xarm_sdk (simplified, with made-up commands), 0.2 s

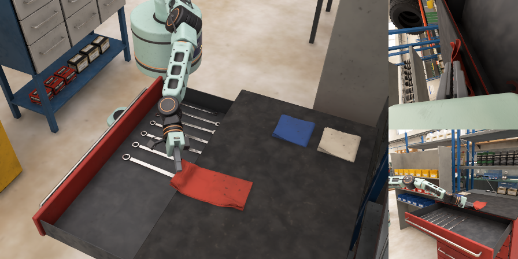R 514 -849 1041, 55 -77 -32, -28 20 -94, 2. Camera 917 -1555 2025, -32 64 -70, 90 44 -1
arm.set_servo_cartesian([513.6, -848.8, 1041.3, -109.0, -6.2, -142.6])
arm.set_gripper_position(25)

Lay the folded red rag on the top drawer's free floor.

arm.set_servo_cartesian([512.6, -848.7, 1046.4, -109.9, -7.2, -144.1])
arm.set_gripper_position(4)
